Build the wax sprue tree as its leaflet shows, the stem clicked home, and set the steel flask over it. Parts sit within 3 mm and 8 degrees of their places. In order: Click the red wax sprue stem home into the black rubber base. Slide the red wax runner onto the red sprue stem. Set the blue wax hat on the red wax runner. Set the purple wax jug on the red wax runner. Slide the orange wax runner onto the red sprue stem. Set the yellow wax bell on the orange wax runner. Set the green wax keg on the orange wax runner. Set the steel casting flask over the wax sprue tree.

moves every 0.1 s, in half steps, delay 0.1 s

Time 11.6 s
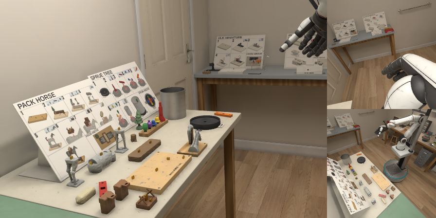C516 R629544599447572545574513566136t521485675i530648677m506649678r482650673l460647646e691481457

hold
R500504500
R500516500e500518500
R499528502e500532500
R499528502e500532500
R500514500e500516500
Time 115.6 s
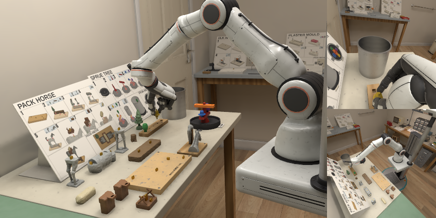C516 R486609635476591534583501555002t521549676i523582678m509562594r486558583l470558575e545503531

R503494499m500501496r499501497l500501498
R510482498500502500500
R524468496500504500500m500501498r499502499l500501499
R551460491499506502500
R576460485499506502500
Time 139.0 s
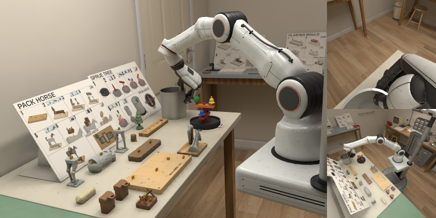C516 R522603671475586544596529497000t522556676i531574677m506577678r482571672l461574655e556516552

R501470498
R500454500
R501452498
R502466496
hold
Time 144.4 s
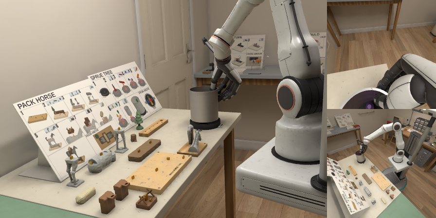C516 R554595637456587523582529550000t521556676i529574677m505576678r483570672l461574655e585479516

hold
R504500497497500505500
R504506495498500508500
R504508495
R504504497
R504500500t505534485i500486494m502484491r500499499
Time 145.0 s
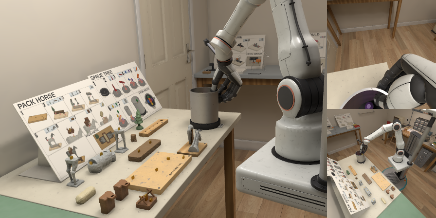C516 R554597636453586523581531550000t521556676i529574677m505576678r483570672l461574655e585479517

R508498502
R510496503
R510498503
R504500500500500500500
R500500496501500498500
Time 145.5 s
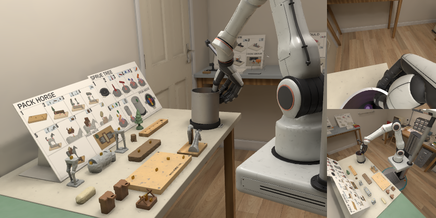C516 R556598637453585523581531550000t521556676i530574677m507576677r483570672l461574655e586480518

R493500492501502498500
R491500491501502498500
R493500492501500498500
hold
hold
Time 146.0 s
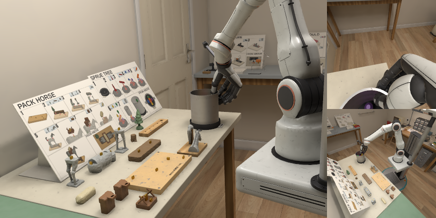C516 R554599637456587524582527550000t521556676i530574677m508576677r483570672l461574655e584480518

hold
R501502498502500501500t502518493i499493497m499492496r500500501
Rt499500500i500499500m500499500r500500501
R500502496499500502500t500499500i500501500m500501500r500501500l500501500
Rt500499500i500502500m501502500r500502499l500502500
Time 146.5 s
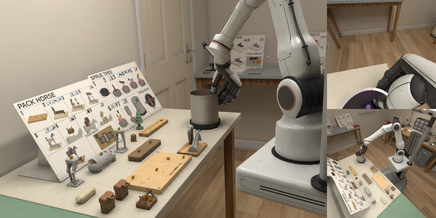C516 R554599637457587525582526551000t521555676i530574677m507576677r483570673l461574655e584480518

Rt500499500i500502500m501503500r500503499l500503500
Rt500498500i500503500m500503500r500504500l500504500
R501498498t500492499i500511500m499510500r500511500l500510500
Rt500490500i500513500m499511500r500517501l498515501
Rm499508500r500515501l499513501
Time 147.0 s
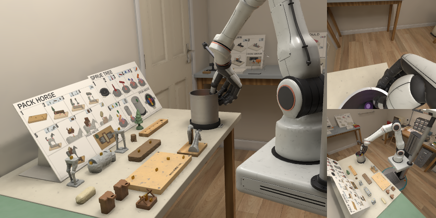C516 R554599636456586525582527551008t521551676i530580677m507582677r483576672l461580655e584480518

Rm499503501l500508500
hold
hold
R501490498
R501476498
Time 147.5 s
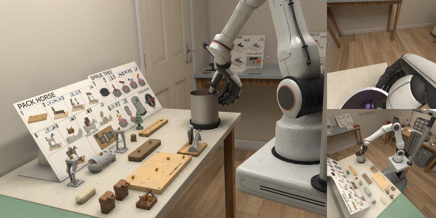C516 R554599636456586525582527551026t521543677i530590678m506590678r483591673l461594655e584480518

R501456498
R501438498
R503428488t500495500i500506501m500506500r500506500l500506500
R509426471t500489500i500511501m500511500r500511500l500511500
R517434451t500484500i500516500m500516500r500514500l500515500
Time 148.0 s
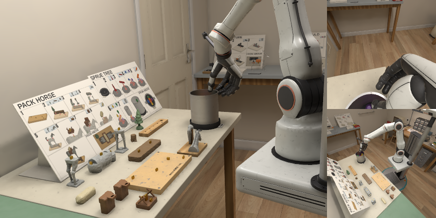C516 R554586635456586525582527550028t521542677i530591678m506591678r483592673l461595655e587477511

R521448434t500483500i500516500m500516500r500515500l500516500
R523460429r500512500
R523464429
R521470439
R515478456
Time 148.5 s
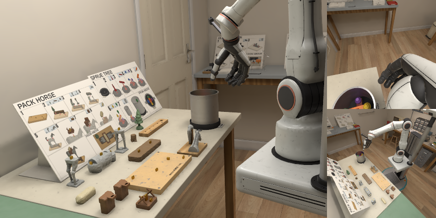C516 R560572619456586526582527551068t521521677i530611678m506611678r483613673l461615655e594474490

R509488473
R503496488
hold
hold
hold
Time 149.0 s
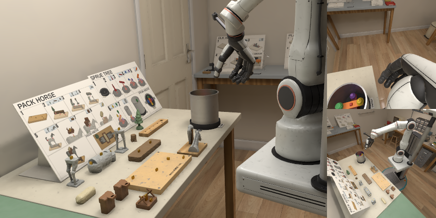C516 R562569612456586525582527551069t521521677i530612678m506612678r483613673l461615655e596474483

hold
hold
R500500500
hold
hold
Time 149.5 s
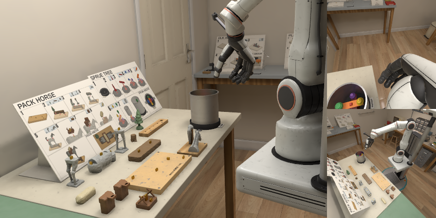C516 R562569612456586525582527551069t521521677i530612678m506612678r483613673l461615655e596474483

hold
hold
hold
hold
hold
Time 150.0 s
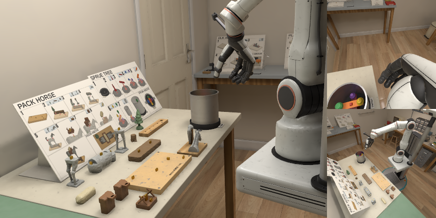C516 R562569613456586525582527551069t521521677i530612678m506612678r483613673l461615655e596474483

done
